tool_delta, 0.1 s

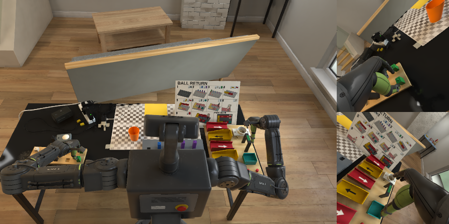R 492 1024 871, 0 100 -2, -5 2 100, 96, tips 15 -12 123, 21 106 124, 4 106 125, -13 107 122, -28 104 102. L -451 1170 797, 1 100 0, -1 0 -100, 20, tips 15 -22 124, 15 -71 126, 6 -43 74, -10 -40 66, -21 -39 60. Base. Camera 1247, 3 71 70, 100 -5 0

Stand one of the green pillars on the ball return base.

R500500500t500500500i500500500m500500500r500500500l500500500 L498500514500500500501t500500500i500500500m500500500r500500500l500500500 B500500500
